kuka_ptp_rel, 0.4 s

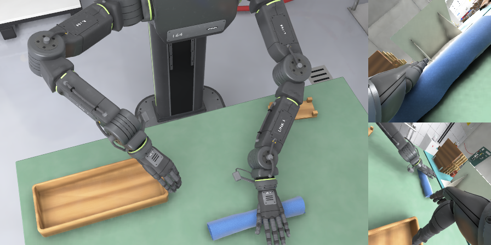R joints 111 56 -115 95 108 -45 -11, 572 -227 138, 0 0 -100, 72 69 1, 81, tips 12 -10 103, 18 89 104, 3 89 105, -10 90 102, -24 87 86. L joints 67 10 -83 52 7 -34 74, 747 23 -5, 47 -7 -88, -87 14 -47, 25, tips 47 -87 63, 22 -120 82, 4 -129 86, -15 -122 82, -33 -104 71. Torso joints 632. Base. Camera 1107 -319 1207, -53 15 -83, 27 96 0

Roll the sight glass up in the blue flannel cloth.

R: PTP_REL {A1 1.35, A2 -6.60, A3 -3.73, A4 0.30, A5 -9.95, A6 5.59, A7 18.95}
R: GRIP(69.1)
R: SET_thumb({thumb_x 0.0, thumb_y 6.9, thumb_z -0.1})
R: SET_index({index_x -0.1, index_y -8.1, index_z 0.3})
R: SET_middle({middle_x 0.2, middle_y -8.4, middle_z 0.0})
R: SET_ring({ring_x 0.0, ring_y -9.1, ring_z 0.4})
R: SET_little({little_x 0.4, little_y -5.8, little_z 3.5})
L: PTP_REL {A1 2.06, A2 2.64, A3 0.32, A4 5.51, A5 3.45, A6 -3.38, A7 -2.44}
L: GRIP(25.4)
L: SET_thumb({thumb_x 0.0, thumb_y 1.0, thumb_z -0.1})
